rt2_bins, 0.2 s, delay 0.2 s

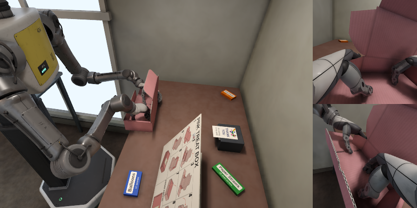R 511 0 799, -4 13 -99, 89 45 2, 60, tips 12 12 134, 25 89 136, 7 86 134, -11 89 131. L 585 124 809, 8 -77 -63, -98 5 -18, 75, tips 12 -9 134, 25 -102 135, 7 -99 135, -12 -95 131. Base. Camera 554 -761 1551, 5 76 -65, 100 -8 -1

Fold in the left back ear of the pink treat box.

0 128 128 128 128 128 128 103 128 129 129 128 128 128 128 129 129 128 128 128 134 141 134 146 126 133 51 128 128 128 128 128 128 128 128 128 128 129 128 128 128 128
